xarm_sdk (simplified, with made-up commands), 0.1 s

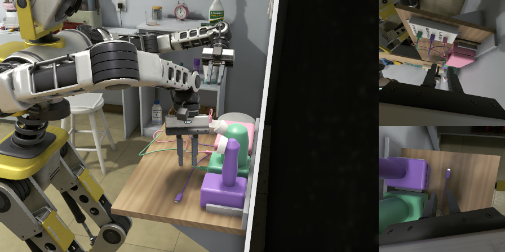R 443 -72 900, 10 -33 -94, -96 -29 0, 24. L 460 326 984, -2 -77 -64, 100 -4 1, 27. Base. Camera 590 -914 1438, -15 88 -45, 98 18 2
right.set_servo_cartesian([442.9, -71.9, 900.0, 179.8, -19.9, -72.9])
right.set_gripper_position(184)
left.set_servo_cartesian([460.0, 326.2, 984.1, 178.8, 50.4, 86.7])
left.set_gripper_position(208)
base.move(0.0, 0.0, 0.0)

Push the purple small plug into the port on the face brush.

right.set_servo_cartesian([440.3, -93.6, 890.3, 179.2, -22.5, -85.9])
left.set_servo_cartesian([460.0, 326.2, 984.2, 178.8, 50.4, 86.7])
